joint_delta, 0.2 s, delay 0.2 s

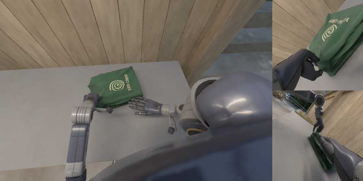R joints -34 -58 31 117 108 -37 -97, 267 -170 82, 34 33 -88, 62 62 47, 28, tips 55 104 74, 26 140 101, 4 153 102, -17 145 97, -40 123 85. L joints 49 4 -78 111 -11 -69 3, 444 61 101, 19 14 -97, -90 41 -12, 20, tips 15 -29 124, 21 -64 126, 4 -64 126, -13 -65 122, -28 -67 109. Torso joints 641. Base. Head -28 58. Camera 93 -33 688, 47 -25 -85, -47 -88 0

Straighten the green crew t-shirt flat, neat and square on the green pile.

R500501499499499501500501t500500500i501503496m500499501r500500500l500500501 L540330649544627608190499t500500500i500500499m500499500r500500500l500500500 B500500500 E500500
